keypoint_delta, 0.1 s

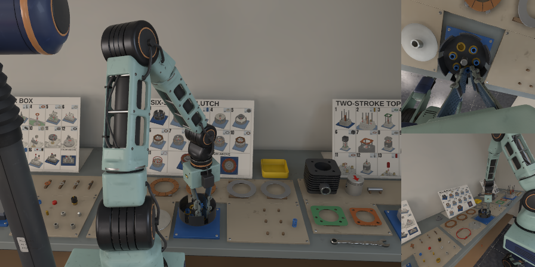R -7 760 913, 0 100 0, 89 0 45, 13. Base. Camera 824, -1 47 88, 100 2 0

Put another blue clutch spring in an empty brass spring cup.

R500500500487500493513500507
